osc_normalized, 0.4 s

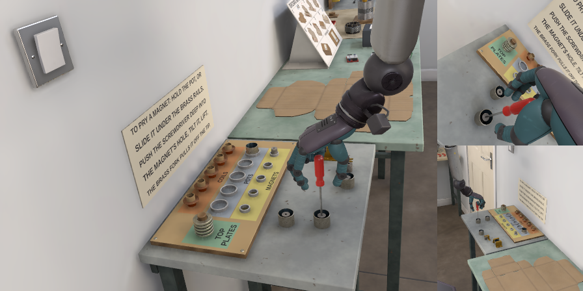R 446 80 98, 4 -8 -100, 95 30 1, 45, tips 15 17 124, 24 76 125, 6 77 125, -10 41 65, -21 39 58. Base. Camera 242 772 554, 46 -77 -44, -88 -44 -15

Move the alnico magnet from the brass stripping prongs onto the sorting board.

[0.019, -0.061, 0.085, 0.000, 0.000, 0.000, 0.26, -0.001, 0.034, 0.001, 0.004, -0.022, 0.001, 0.000, -0.025, 0.000, 0.000, 0.000, 0.000, 0.001, -0.001, 0.006, 0.000, 0.000, 0.000]
